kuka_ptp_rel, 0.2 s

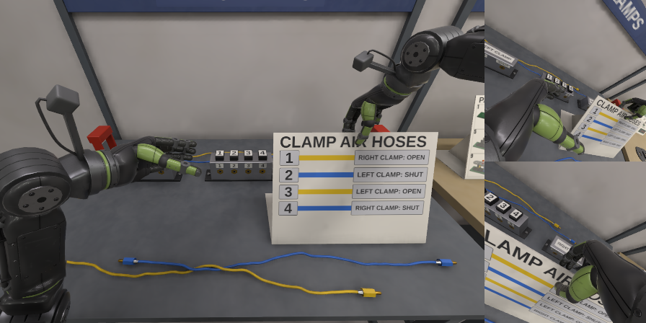R joints -46 139 46 77 118 -61 26, 572 -287 254, -20 10 -98, 98 1 -20, 31, tips 15 25 124, 24 71 125, 6 72 125, -10 40 65, -21 39 58. L joints 38 27 -5 137 54 -90 100, 438 96 291, 20 -93 -32, -94 -27 19, 96, tips 15 12 123, 21 -106 124, 4 -106 125, -13 -107 122, -28 -104 102. Torso joints 369. Base. Head 0 37. Camera 109 -1 531, 79 0 -61, 0 -100 0

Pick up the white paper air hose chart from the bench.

R: GRIP(26.2)
R: SET_thumb({thumb_x 0.1, thumb_y 1.7, thumb_z -0.5})
R: SET_index({index_x 0.0, index_y -2.7, index_z 0.0})
R: SET_middle({middle_x 0.0, middle_y -2.4, middle_z 0.0})
